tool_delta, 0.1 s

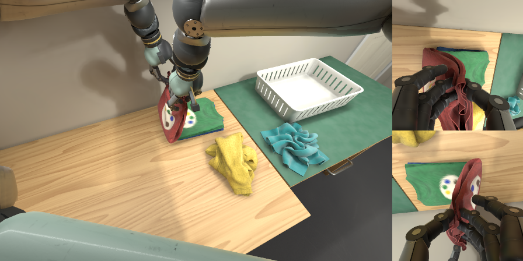R -40 376 422, -14 93 35, -93 0 -36, 4, tips 0 -13 145, 23 31 146, 0 9 149, -23 2 146. L -99 384 555, 21 97 14, 90 -25 35, 6, tips 0 13 145, 23 -25 147, 0 -10 149, -23 -2 146. Base. Head 10 52. Camera 599, 0 79 61, 100 0 0

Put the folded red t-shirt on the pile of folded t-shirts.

R502479509500500500496t500506498i500499500m500492497r500499500 L501517513499500500494t500493497i500500500m500510497r500502499 B500500500
